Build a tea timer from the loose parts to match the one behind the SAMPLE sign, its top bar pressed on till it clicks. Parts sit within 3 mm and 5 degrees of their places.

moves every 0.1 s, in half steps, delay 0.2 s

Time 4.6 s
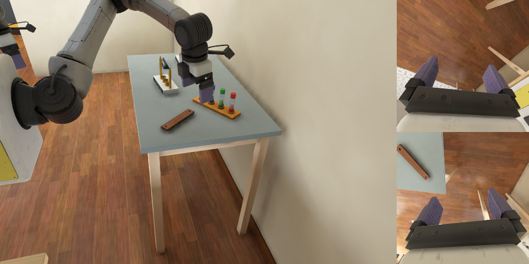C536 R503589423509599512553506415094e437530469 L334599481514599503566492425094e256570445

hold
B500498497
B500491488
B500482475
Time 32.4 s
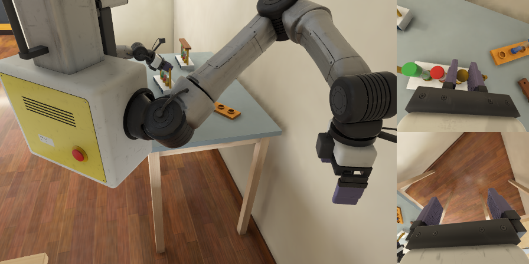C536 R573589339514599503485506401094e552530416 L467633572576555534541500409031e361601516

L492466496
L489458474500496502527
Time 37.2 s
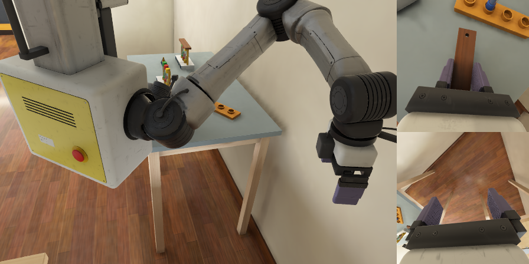C536 R573589339514599503485506401094e552530416 L483645505535569563587500452037e394613514

L476420571500472500500e490430514
L474426577500472500500
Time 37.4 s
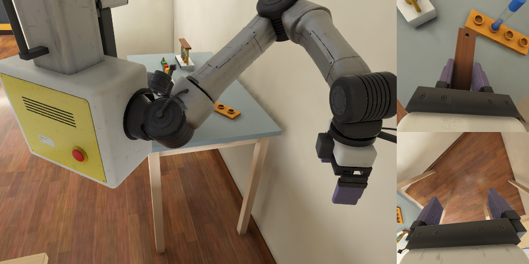C536 R573589339514599504485506401094e552530416 L481637513529570566592499461037e393604516

L472434581500472502500e486444508
L470446587500470502500e488440506
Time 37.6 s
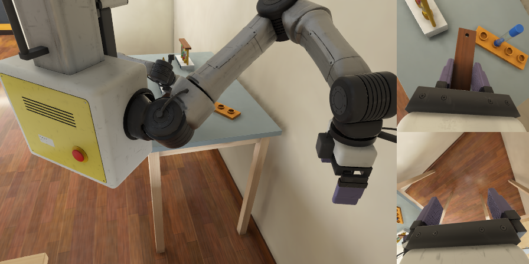C536 R573589339514599503485506401094e552530416 L479631519523570568595499468037e392601517

L470456593502470500500e488452504
L468472599502472500500e490474502
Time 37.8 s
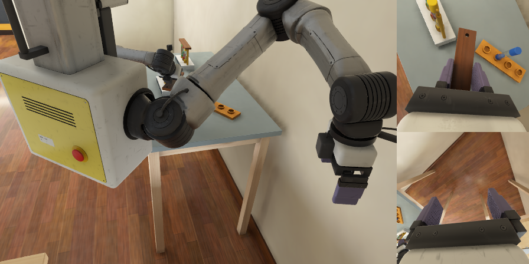C536 R573589339514599503485506401094e552530416 L476622530514570570598500481037e390592518

L468484599500472500500e490486502
L466488601500472498500
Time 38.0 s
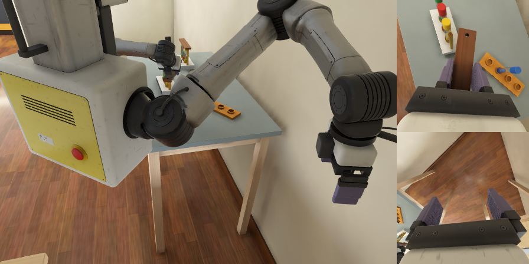C536 R573590339514599504485506401094e552530416 L473619540506570572600500492037e389589518

L466496601500472500500
L468496603502472500500
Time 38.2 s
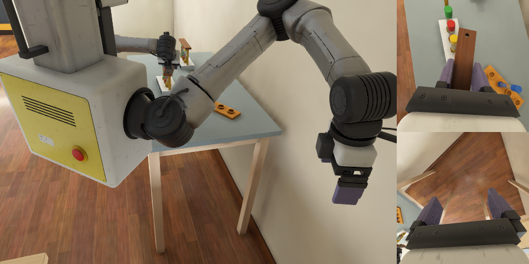C536 R573590339514599503485506401094e552531417 L469617551499570571600500502037e388588519

L470502601502474500500
L470508593502476500500
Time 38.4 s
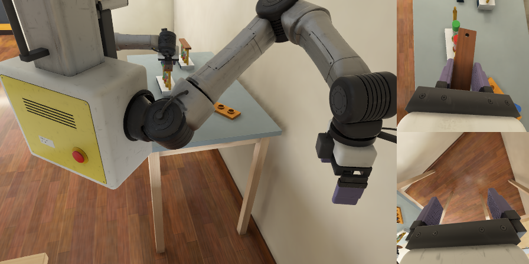C536 R573589339514599503485506401094e552531417 L466617562491570571599500513037e389588518

L474516581500480500500
L485528550500488500500
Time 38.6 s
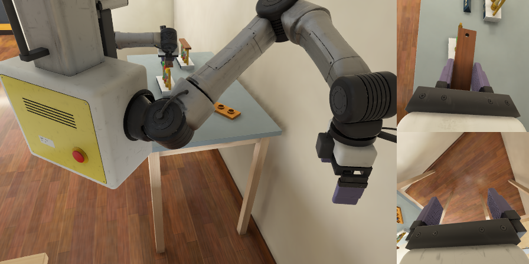C536 R573589339514599503485506401094e552531417 L463617572484570570598500522037e392588518

L496536518
L500528500502500500500
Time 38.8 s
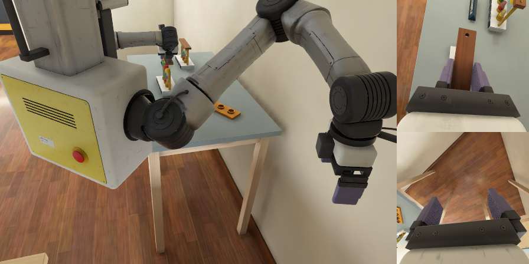C536 R573589339514599503485506401094e552531417 L460619580479570568596500529037e394589518

hold
hold
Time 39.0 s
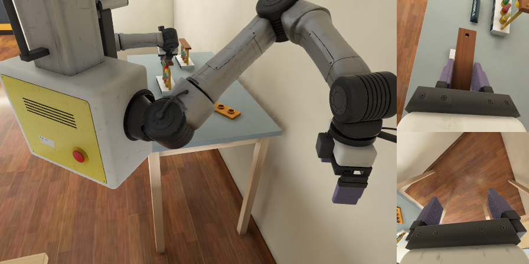C536 R573589339514599503485506401094e552531417 L460623581479570568596500529037e394591518

hold
L500506500
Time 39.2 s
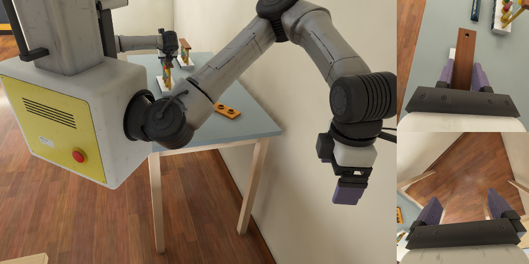C536 R573589339514599503485506401094e552531417 L460623581479570569596500529037e394591518

L500510500
L500514500
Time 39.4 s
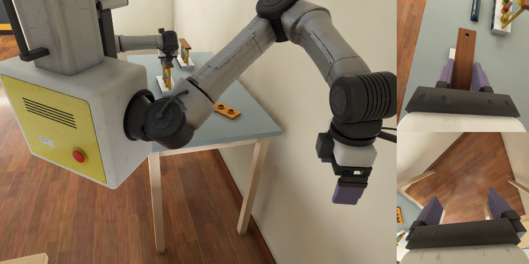C536 R573589339514599503485506401094e552531417 L460623581479570569596500529037e394591518

L500512500
L500514500
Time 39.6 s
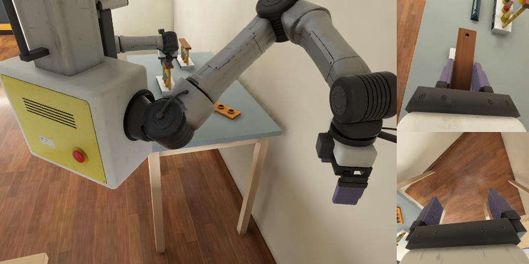C536 R573589339514599503485506401094e552531417 L460625581479570569596500530037e394592518

L500514500
L500510500
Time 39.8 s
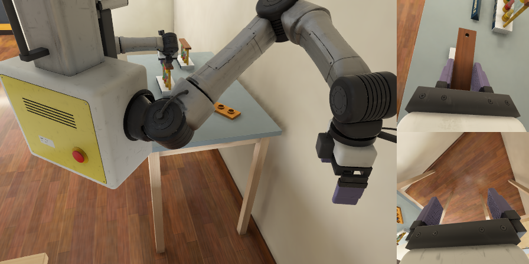C536 R573589339514599503485506401094e552531417 L460626581479570569596500530037e394593518

L500504500
hold
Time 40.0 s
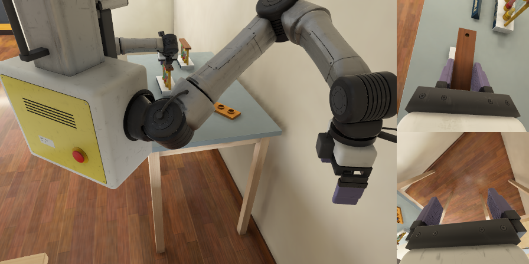C536 R573589339514599503485506401094e552531417 L460628581479570569596500530037e394594518

hold
L500506500
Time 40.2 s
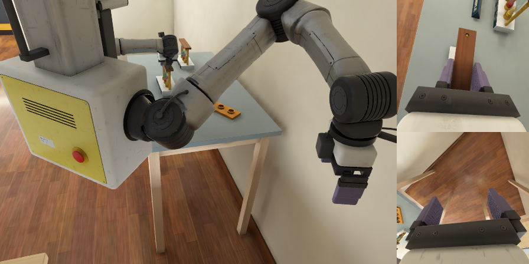C536 R573589339514599503485506401094e552531417 L460628581479570569596500529037e394594518

L500514500
L500518500
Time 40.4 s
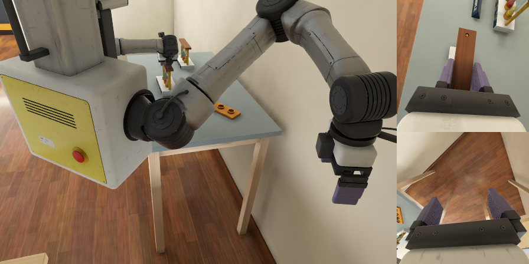C536 R573589339514599503485506401094e552531417 L460628581479570569596500529037e394594518

L500524500
L500528500
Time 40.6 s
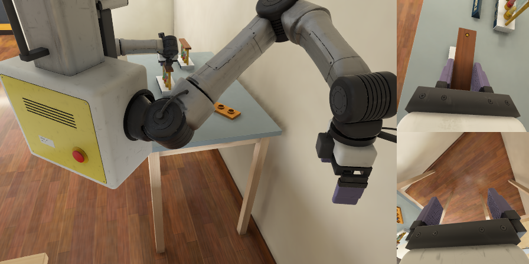C536 R573589339514599504485506401094e552531417 L460629581479569569596500529037e394594518

L500530498
hold
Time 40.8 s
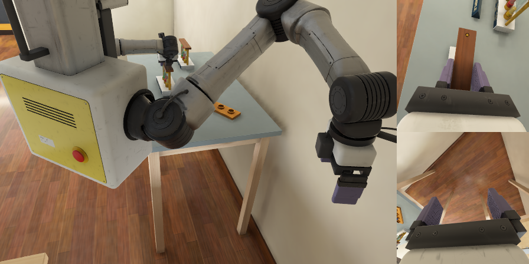C536 R573590339514599504485506401094e552531417 L460629581479569569596500530037e394594518

L500526500
L500514500
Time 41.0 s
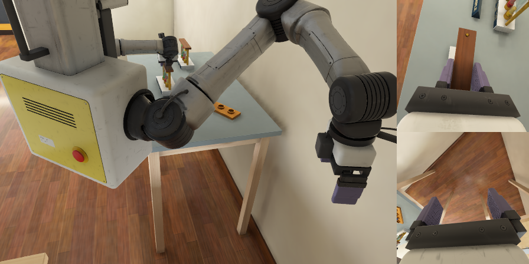C536 R573590339514599504485506401094e552531417 L460629581479569569596500530037e394594518

L500502500
L500496502
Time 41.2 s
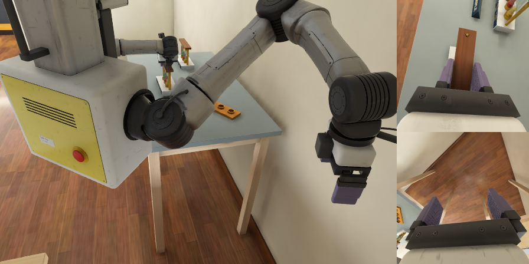C536 R573590339514599504485506401094e552531417 L460629581479569569596500530037e394594518

L500492502
L500490502
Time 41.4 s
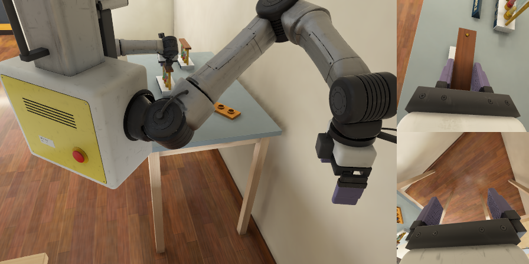C536 R573590339514599503485506401094e552531417 L460629581479569569596500530037e394594518

L500490500500500500500
hold
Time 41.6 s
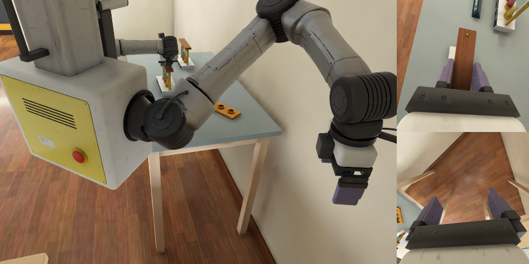C536 R573589339514599503485505401094e552531417 L460629581479569569596500530037e394594518

hold
L502494502
L502498502500500500517
hold
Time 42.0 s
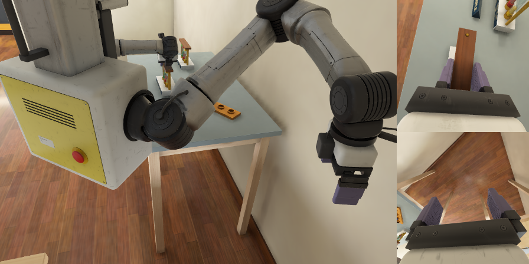C536 R573589338514599503485505401094e552531417 L460629581479569569596500529037e394594518

hold
hold
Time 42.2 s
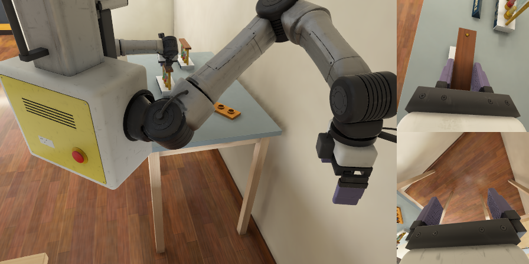C536 R573589339514599503485506401094e552531417 L460628581479569569596500529042e394594518

hold
L498506498
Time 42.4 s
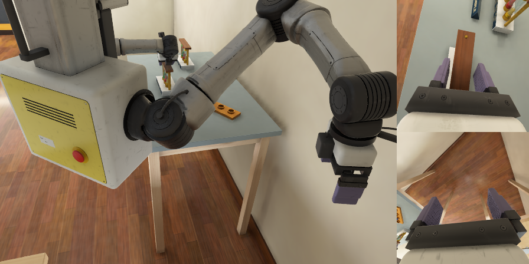C536 R573589339514599504485506401094e552531417 L460628582479569569596499529054e394594518

L500500498
L502476496
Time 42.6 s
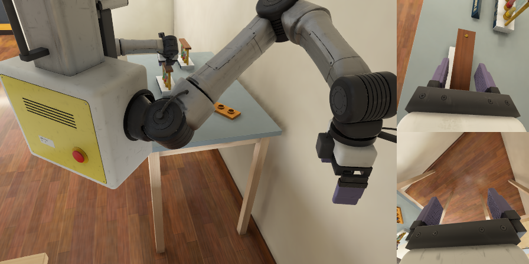C536 R573589339514599503485506401094e552531417 L460629581479569569596500529054e394594518

L500452486500500500540
L491438460498500500500
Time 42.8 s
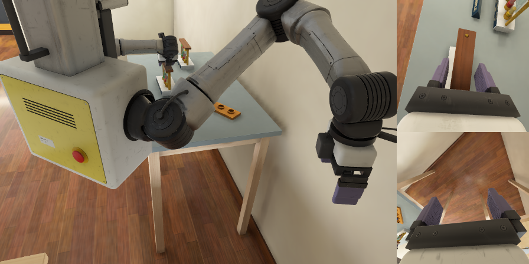C536 R573589339514599503485506401094e552531417 L460627581479569569596500529054e394593518

L477436433496498500500
L468438415494498498500
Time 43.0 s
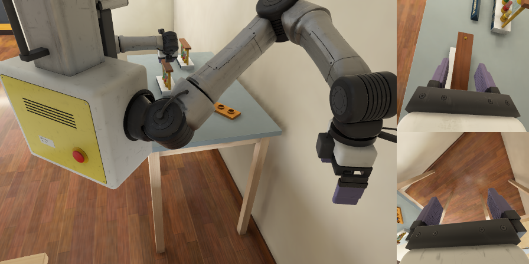C536 R573589339515599503485506401094e552531417 L459620577479569569596500529054e392590518

L464446409494500498500e442458501
L470456423494500498500e454452499
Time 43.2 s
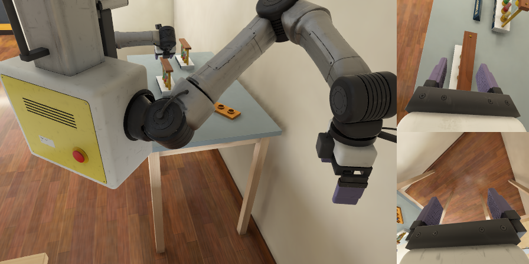C536 R573589339514599504485506401094e552531417 L456614569479571568595500530070e386587519

L477468443e470454497
L489484472e486470498
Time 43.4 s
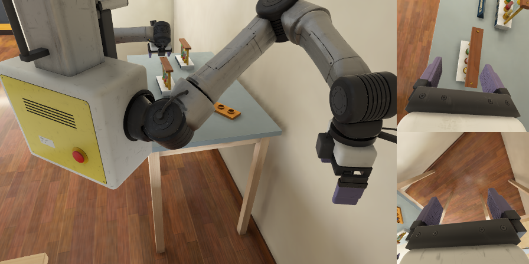C536 R573589339514599504485506401094e552531416 L452609560480572567596499529088e381582519

hold
hold
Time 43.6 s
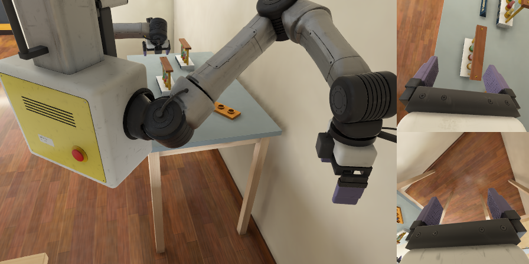C536 R573589339514599504485506401094e552530416 L451607557480572566596499530094e379579518

hold
hold
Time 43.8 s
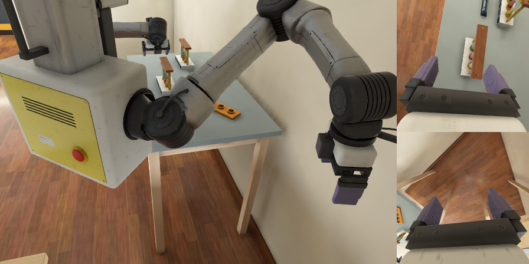C536 R573589339514599503485506401094e552530416 L451606556480573566595499530094e379578518

hold
hold
